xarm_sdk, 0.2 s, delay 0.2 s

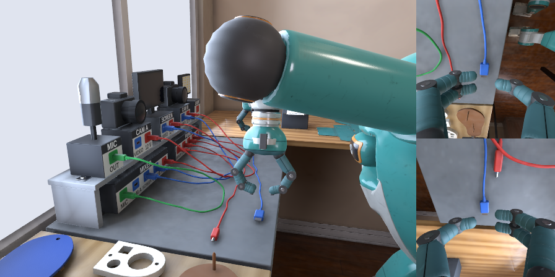R 459 -420 54, 2 -19 -98, 99 14 -1, 28, tips 0 -23 130, 12 22 130, -12 22 131. L 371 124 54, 0 18 -98, -100 0 0, 28, tips 0 23 130, 12 -21 130, -12 -22 131. Base. Camera 317 730 346, 26 -93 -27, -96 -27 -1
right.set_servo_cartesian([459.3, -420.1, 54.2, -179.6, 11.0, 97.9])
right.set_gripper_position(190)
right.move_thumb(0.0, -23.1, 129.7)
right.move_index(11.5, 22.1, 130.4)
right.move_middle(-11.5, 22.2, 130.7)
left.set_servo_cartesian([370.9, 124.5, 54.0, 180.0, 10.5, -89.9])
left.set_gripper_position(187)
left.move_thumb(0.0, 23.4, 129.6)
left.move_index(11.5, -21.3, 130.5)
left.move_middle(-11.5, -21.6, 130.9)
base.move(0.0, 0.0, 0.0)

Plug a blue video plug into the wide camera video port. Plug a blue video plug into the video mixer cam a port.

right.set_servo_cartesian([458.8, -420.3, 49.7, -179.6, 10.9, 98.0])
right.set_gripper_position(194)
right.move_index(11.5, 22.4, 130.5)
right.move_middle(-11.5, 22.8, 130.3)
left.set_servo_cartesian([371.4, 124.6, 49.8, 180.1, 10.5, -90.0])
left.set_gripper_position(188)
left.move_thumb(0.0, 23.3, 129.7)
left.move_index(11.5, -22.5, 130.1)
left.move_middle(-11.5, -21.8, 131.0)
